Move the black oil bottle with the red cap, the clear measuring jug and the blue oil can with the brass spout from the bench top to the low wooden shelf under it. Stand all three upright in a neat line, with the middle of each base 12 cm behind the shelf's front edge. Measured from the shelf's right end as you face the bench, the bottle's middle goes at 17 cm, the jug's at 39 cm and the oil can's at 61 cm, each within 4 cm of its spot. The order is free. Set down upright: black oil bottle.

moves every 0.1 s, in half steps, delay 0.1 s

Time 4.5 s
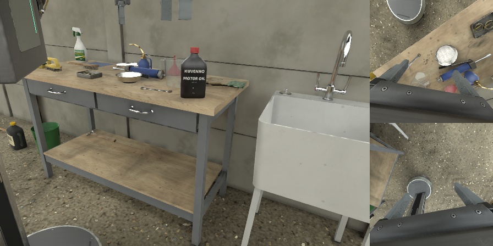C523 R495495365500600500531500405110e454421318 L423499560500600500469500595110e361421551

hold
L501502503501500498500
L506506507501498494500
L511510514502496486500
L517516521503494479500
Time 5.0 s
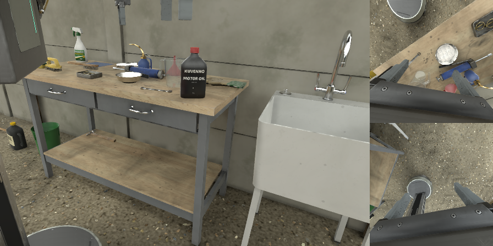C523 R496495365500600500531500405110e454421318 L424500561503600501468501595110e360421552

L522522528502492472500
L528526530502490468460
L535528529502490468460
L541530525502492468460
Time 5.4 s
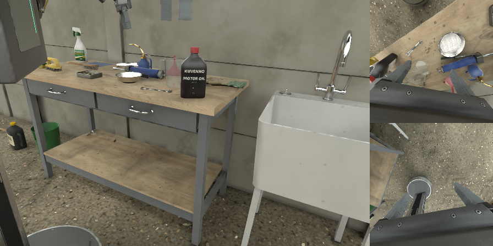C523 R495495365500600500531500405110e454421318 L429504567524597503463507593089e352430559

L549532522501492465463
L554532522501490465500
L564538525502490466500
L576544526504490467500
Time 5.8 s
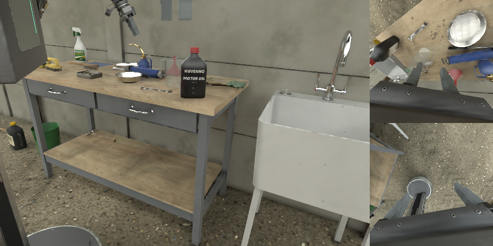C523 R495495365500600500531500405110e454421318 L441511572547588505459516590045e346444567

L581546526506490472500
L578544522509494480500
L569538516512496488500
L560534514514498493500
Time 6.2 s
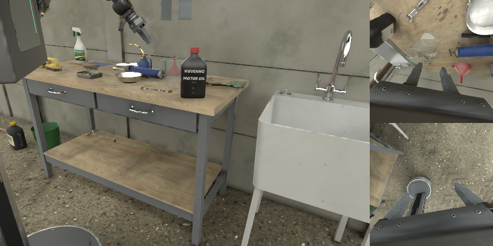C523 R496495365500600500531500405110e454421318 L457521577561578513457519588045e353452571

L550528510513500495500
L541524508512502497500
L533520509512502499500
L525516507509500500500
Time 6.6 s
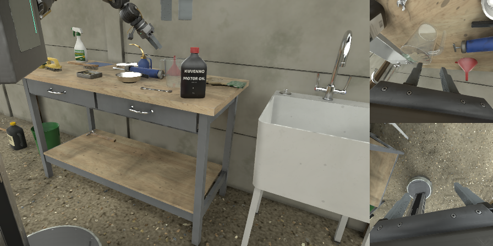C523 R496495365500600500531500405110e454421318 L467527579563575520457512590045e365451570

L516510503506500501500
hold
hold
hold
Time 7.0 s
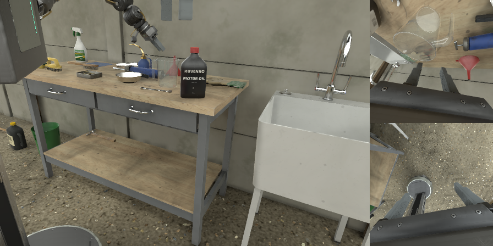C523 R496495365500600500531500405110e454421318 L470529580563574523457508590045e370451569

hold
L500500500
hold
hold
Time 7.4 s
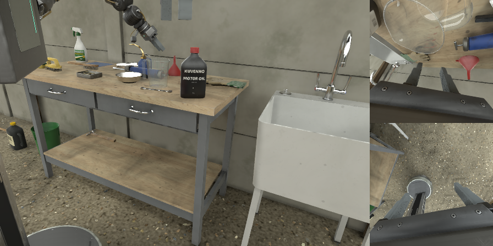C523 R496495365500600500531500405110e454421318 L470529580563574523457509590045e370451569

L494500499499504502500
L485500500501510503500
L475498497500518504500
L467498496499526506500
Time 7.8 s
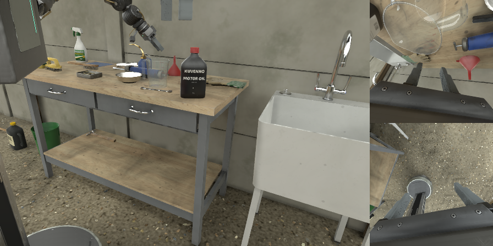C523 R496495365500600500531500405110e454421318 L468529580563575520462508592045e368451570

L459498494499528506500
L455498493499530506500
L460498491498528504500
L464498492498524504500
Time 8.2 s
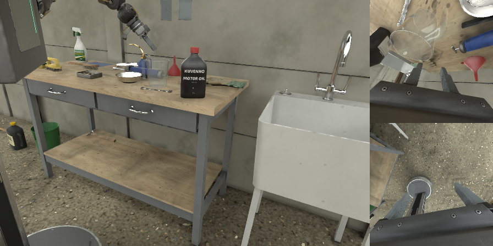C523 R495495365500600500531500405110e454421318 L459529579563578506482507598045e358454572

L468498494497520503500
L472498494497516501500
L478500494498512499500
L485500493498508499500
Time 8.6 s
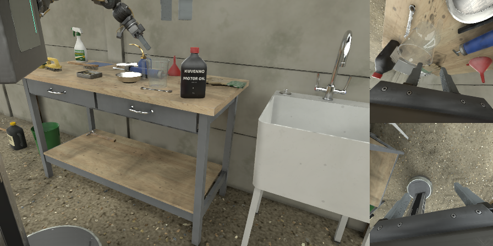C523 R496495365500600500531500405110e454421318 L453528577562578496496508600045e350458573

L491500496500504500500
hold
hold
hold
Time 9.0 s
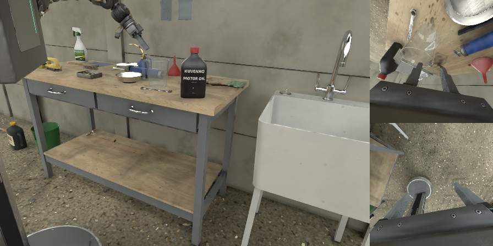C523 R495495365500600500531500405110e454421318 L451528577562578494499509600045e347460573

L513514501
L527528504
L543542507499500502500
L554548507
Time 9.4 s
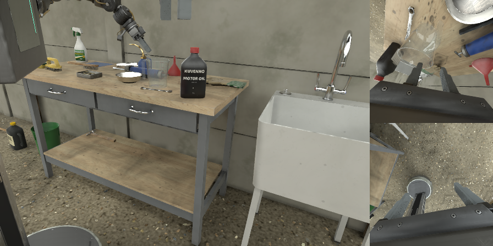C523 R495495365500600500531500405110e454421318 L455532577562578494499509600045e351459573

L552550502
L543546498
L532538497
L525532498
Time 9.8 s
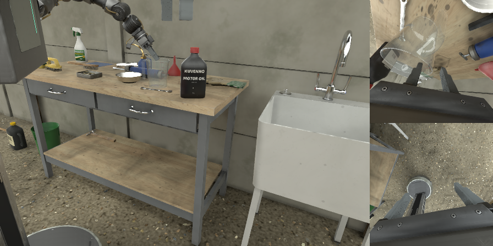C523 R496495365500600500531500405110e454421318 L465543577561579493499509600045e365459573

L519524498
L514520498
L509510500
hold
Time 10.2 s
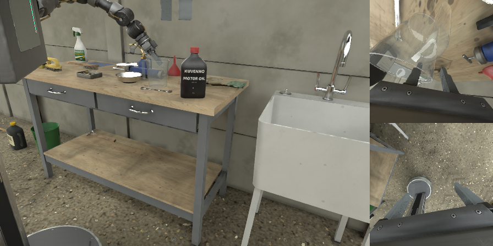C523 R496495365500600500531500405110e454421318 L469548577561579493499509600045e372461572

L500498500
L498500499500500500460
L498500499500500500460
L500500500500500500460
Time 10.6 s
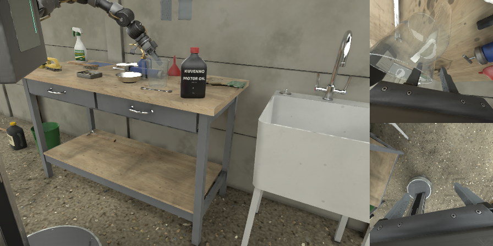C523 R495495365500600500531500405110e454421318 L469548577561579493499509600036e373461572

L500498500500500500471
hold
hold
hold
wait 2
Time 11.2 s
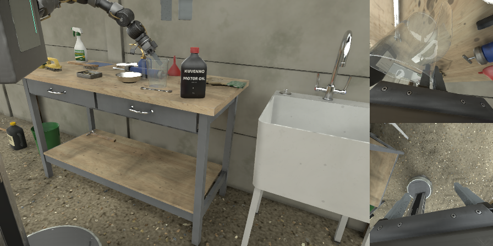C523 R496495365500600500531500405110e454421318 L469548577561579494499509600008e372461572

hold
L500496500
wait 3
L500490500
L500478500
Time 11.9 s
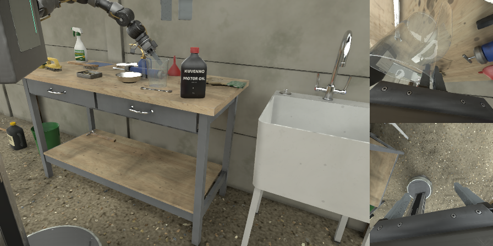C523 R496495365500600500531500405110e454421318 L469548577561579494499509600008e372461572

L499460497
L499448497
L498450499
L498462499
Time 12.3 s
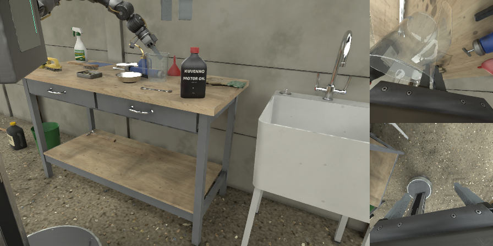C523 R496495365500600500531500405110e454421318 L470539577562579494499509600008e370458572

L500480500
hold
L500500500
hold
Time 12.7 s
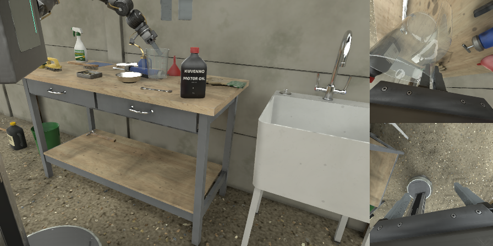C523 R496495365500600500531500405110e454421318 L469535577561579494499509600008e369455571

hold
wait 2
L499500497
hold
hold
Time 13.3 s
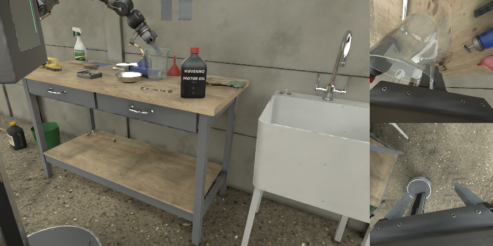C523 R496495365500600500531500405110e454421318 L469536577561579494499509600008e369455571

hold
L497496501500496500500
L494492499500490500500
L485484495498482499500
L476472489498476499500
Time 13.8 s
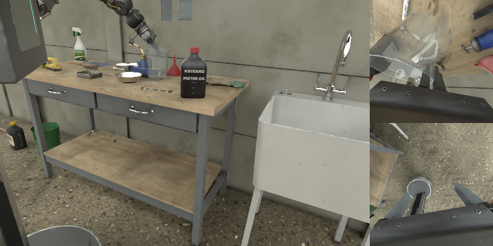C523 R496495365500600500531500405110e454421318 L469535577562579497494509599008e368455571

L463462481500476500500
L452456471500482500500
L440464464500496500500
L431480458500510500500
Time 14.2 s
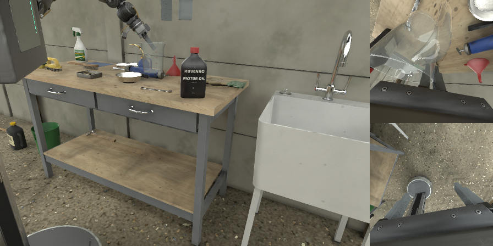C523 R496495365500600500531500405110e454421318 L460527572562578506479509597008e359452571

L423498452497524501500
L419508446497534501500
L426504444500538500500
L437496445500538500500
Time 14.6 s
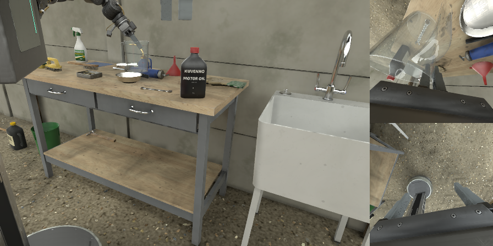C523 R495495365500600500531500405110e454421318 L443526562562578494498509600008e341462573

L452488445497538501500
L461490440497538501500
L466506436500536500500e503578503
L466530434500532500500e506576501
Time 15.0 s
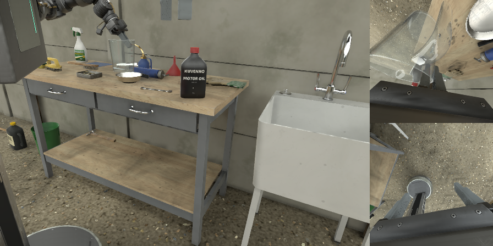C523 R495495365500600500531500405110e454421318 L433524550558578478525509596008e334483574

L466556434499528502500e500570496
L469574433497526501500e493558492
L468584439497520501500e477550487
L468586446500512500500e473558483
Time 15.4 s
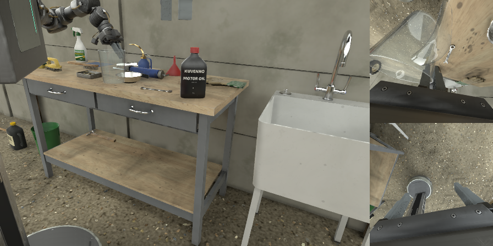C523 R495495365500600500531500405110e454421318 L426537536552578467544509589008e333498573

L465588456500506500500e471572476
L466592464e467568472
L467594472499494502500e460562466
L470594475499488502500e456572458
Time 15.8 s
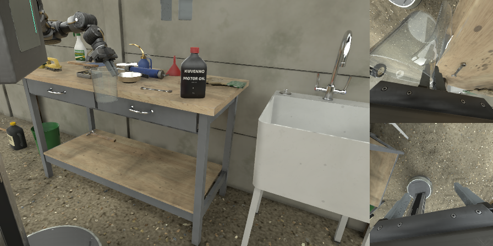C523 R496495365500600500531500405110e454421318 L419558527551578465547509588008e327512568

L472590474500486500500e458578448
L473582472500484500500
L478568472499482502500
L480560471499482502500
